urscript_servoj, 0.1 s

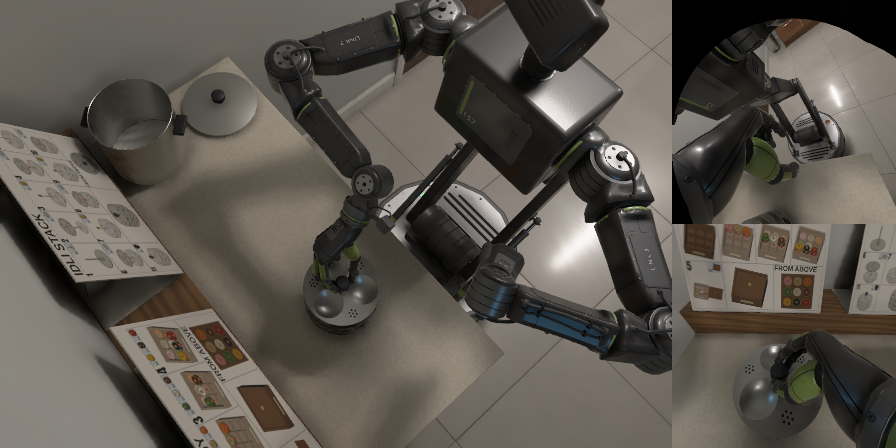R joints 85 27 -94 114 -143 74 -53, 500 23 155, 18 51 -84, 94 -33 0, 22, tips 17 27 124, 26 64 126, 7 64 124, -10 42 56, -22 42 51. L joints 100 57 -85 113 136 -108 -99, 300 230 248, 3 0 -100, 96 27 2, 29, tips 15 -16 124, 15 -77 126, 6 -43 74, -10 -40 66, -22 -39 59. Torso joints 418. Base. Camera 762 267 1349, -26 -27 -93, -76 65 2
servoj([1.4859, 0.4712, -1.6334, 1.9927, -2.5018, 1.2857, -0.9317]) # right
rq_move(198) # right
set_thumb([0.017, 0.027, 0.124]) # right
set_index([0.026, 0.064, 0.126]) # right
set_middle([0.007, 0.064, 0.124]) # right
set_ring([-0.010, 0.042, 0.056]) # right
set_little([-0.022, 0.042, 0.051]) # right
servoj([1.7458, 0.9945, -1.4869, 1.9670, 2.3771, -1.8798, -1.7202]) # left
rq_move(178) # left
set_thumb([0.015, -0.016, 0.124]) # left
set_index([0.015, -0.077, 0.126]) # left
set_middle([0.006, -0.043, 0.074]) # left
set_ring([-0.010, -0.040, 0.066]) # left
set_little([-0.022, -0.039, 0.059]) # left
set_torso([0.418])
set_base([0.000, 0.000, 0.0000])

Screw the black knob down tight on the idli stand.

servoj([1.4536, 0.3278, -1.6328, 1.9483, -2.5405, 1.5914, -0.6824]) # right
rq_move(236) # right
set_thumb([0.019, 0.059, 0.111]) # right
set_index([0.021, 0.046, 0.119]) # right
set_middle([0.006, 0.051, 0.119]) # right
set_little([-0.021, 0.041, 0.051]) # right
servoj([1.7456, 0.9927, -1.4872, 1.9625, 2.3768, -1.8816, -1.7223]) # left
rq_move(179) # left
set_thumb([0.015, -0.016, 0.125]) # left
set_little([-0.021, -0.039, 0.059]) # left
set_base([0.000, 0.000, -0.0005])
